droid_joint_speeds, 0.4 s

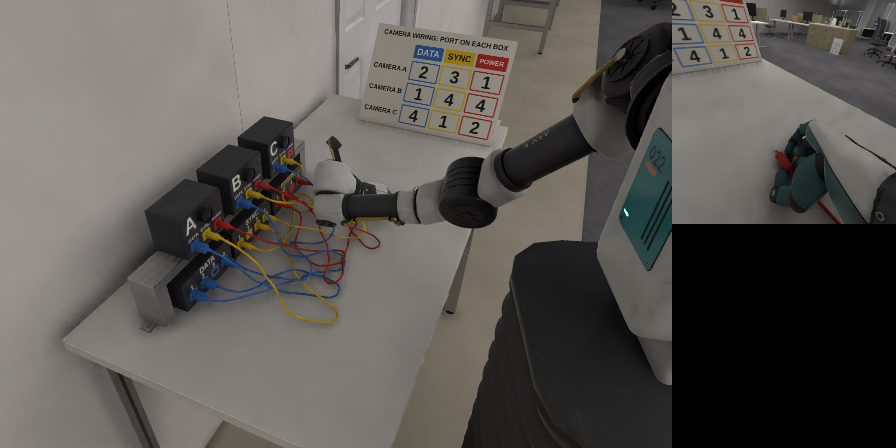R joints 27 24 41 -20 -92 164, 373 -600 -3, 13 -49 -86, -96 -26 0, 15, tips 17 26 106, 17 68 108, 6 43 75, -10 40 66, -21 39 60. Torso joints 452. Base. Camera 336 402 722, 9 -78 -62, -99 -12 1

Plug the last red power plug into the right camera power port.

[0.02, 0.00, -0.06, -0.01, 0.03, 0.01, 0.89, 0.001, 0.013, 0.000, 0.002, -0.012, 0.000, 0.000, 0.000, 0.000, 0.000, 0.000, 0.000, 0.000, 0.000, 0.000, 0.000, 0.000, 0.000, 0.000]
